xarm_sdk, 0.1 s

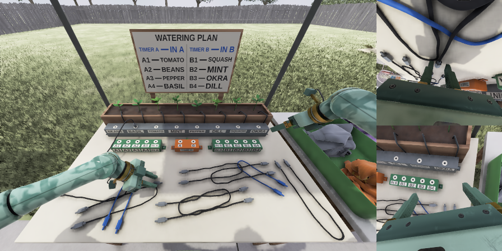R 557 -421 200, 48 15 -87, 34 -94 2, 110. L 393 149 24, 6 -63 -77, 99 10 0, 28. Base. Head 0 43. Camera 159 0 573, 73 0 -68, 0 -100 0
right.set_servo_cartesian([557.0, -420.5, 199.9, 178.8, -30.1, 20.2])
right.set_gripper_position(850)
left.set_servo_cartesian([393.3, 148.7, 23.7, -179.6, 39.4, 96.2])
left.set_gripper_position(215)
base.move(0.0, 0.0, 0.0)
head.move(-0.1, 43.0)

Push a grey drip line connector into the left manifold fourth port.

right.set_servo_cartesian([556.9, -420.4, 200.0, 178.8, -30.1, 20.2])
left.set_servo_cartesian([398.7, 149.7, 23.2, -179.7, 39.4, 96.2])
base.move(0.2, -0.2, 0.0)
